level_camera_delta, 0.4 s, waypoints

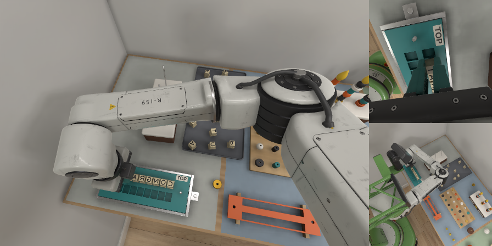R -165 500 79, -1 100 0, 18 0 98, 15. Base. Head 11 64. Camera 1350, 0 90 43, 100 0 0

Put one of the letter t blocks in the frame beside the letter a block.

R500504499500500500493 B500500500 E501500
